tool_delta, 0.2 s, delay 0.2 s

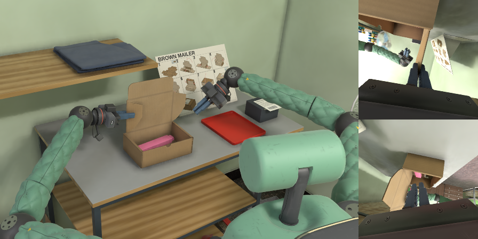R 115 821 1580, -72 64 -28, 62 40 -67, 6. L -153 809 1496, 84 17 52, -52 -3 85, 6. Base. Camera 972, 2 48 88, 100 -5 0

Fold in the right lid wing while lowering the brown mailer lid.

R512472482529478547494 L500500500500500500494 B500500500
